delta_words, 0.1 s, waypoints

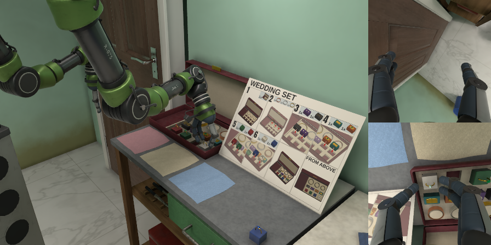R 53 659 1080, 0 100 0, -62 0 78, 40, tips 0 -31 146, 12 27 147, -12 26 147. L -363 609 1396, 24 88 41, -45 48 -76, 126, tips 0 75 145, 12 -74 147, -12 -74 147. Camera 1514, -2 47 88, 100 4 0

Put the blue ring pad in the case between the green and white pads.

R up 3 tipaway 0 close 2t500502500i500500500m500501500 L away 1 tipaway 0
